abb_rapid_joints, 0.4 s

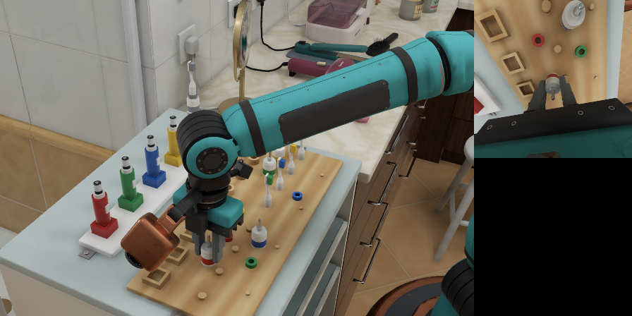R joints -52 3 102 0 75 -46, 442 489 37, 0 0 -100, -99 -15 0, 26. Camera -32 1012 735, 51 -64 -58, -78 -63 1
MoveAbsJ [-52.1,2.9,101.9,0.0,74.8,-46.3], vmax, fine, tool0;
g_MoveTo 25.9;

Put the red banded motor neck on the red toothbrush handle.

MoveAbsJ [-48.6,7.9,89.9,-0.1,82.4,-88.5], vmax, fine, tool0;
g_MoveTo 0.4;
